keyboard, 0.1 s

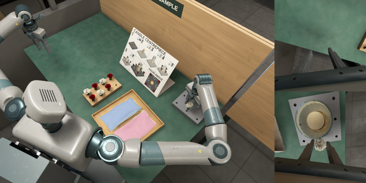R 332 976 526, 0 100 0, 46 0 -89, 46. L -594 839 860, 0 100 0, 92 0 -39, 61. Base. Camera 1078, 1 84 54, 100 -1 0

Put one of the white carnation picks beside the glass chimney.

R> f1 x3
